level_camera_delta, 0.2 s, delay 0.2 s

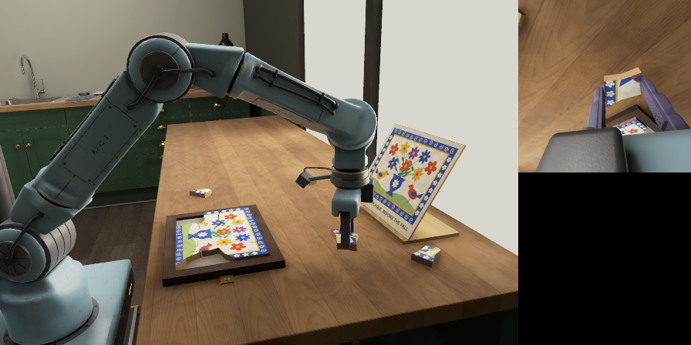R 153 328 656, 1 100 1, -33 1 -94, 47. Base. Camera 397, -2 30 95, 100 5 0

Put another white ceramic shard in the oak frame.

R423498493500586501495 B500500500
